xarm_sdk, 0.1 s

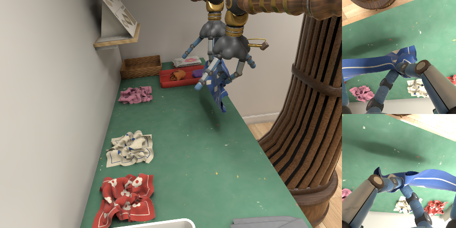R 469 11 268, 7 14 -99, 45 88 15, 1, tips 0 -4 176, 146 0 157, 1 16 175, -146 0 157. L 468 235 268, 8 -13 -99, -48 87 -15, 0, tips 0 6 176, 146 0 157, 1 -14 174, -145 0 159. Base. Camera 706 1048 644, -1 -85 -52, -99 7 -10
right.set_servo_cartesian([469.1, 11.2, 268.5, 171.1, 0.0, 152.8])
right.set_gripper_position(2)
right.move_thumb(0.0, -4.5, 175.8)
right.move_index(145.8, -0.2, 157.2)
right.move_middle(0.9, 15.7, 175.2)
right.move_ring(-146.0, -0.2, 157.2)
left.set_servo_cartesian([467.8, 235.5, 267.6, -171.4, 0.2, -151.2])
left.set_gripper_position(0)
left.move_thumb(0.0, 5.6, 176.0)
left.move_index(146.2, 0.0, 157.4)
left.move_middle(1.0, -13.6, 174.4)
left.move_ring(-144.6, -0.1, 158.9)
base.move(0.0, 0.0, 0.0)

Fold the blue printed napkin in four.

right.set_servo_cartesian([462.0, -7.6, 292.5, 170.4, 0.0, 152.9])
right.set_gripper_position(0)
right.move_thumb(0.0, -0.9, 173.7)
right.move_index(145.9, -0.2, 157.1)
right.move_middle(-0.4, 6.4, 169.8)
right.move_ring(-146.1, -0.3, 157.1)
left.set_servo_cartesian([461.3, 217.9, 291.6, -170.4, 0.0, -151.4])
left.move_thumb(0.0, 1.4, 173.4)
left.move_index(146.2, 0.0, 157.3)
left.move_middle(-0.1, -4.4, 168.9)
left.move_ring(-146.3, -0.1, 157.2)
base.move(0.0, 0.1, 0.0)
